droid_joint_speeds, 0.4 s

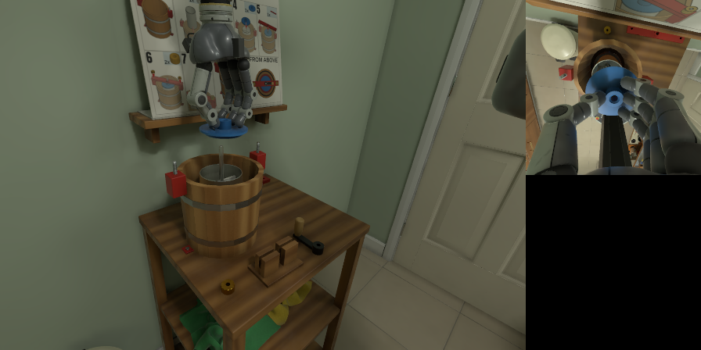R joints -56 47 -37 97 16 56 65, 571 258 309, 2 -7 -100, 27 -96 7, 27, tips 0 -25 174, 30 20 177, 0 26 178, -30 20 176. Torso joints 896. Base. Camera 55 491 438, 75 -51 -42, -54 -84 5

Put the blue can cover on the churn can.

[0.01, 0.07, 0.04, -0.01, 0.08, -0.08, 0.03, 0.92, 0.000, 0.000, 0.000, 0.000, 0.000, 0.000, 0.000, 0.000, 0.000, 0.000, 0.000, 0.000, 0.000, 0.000, 0.000, 0.000]
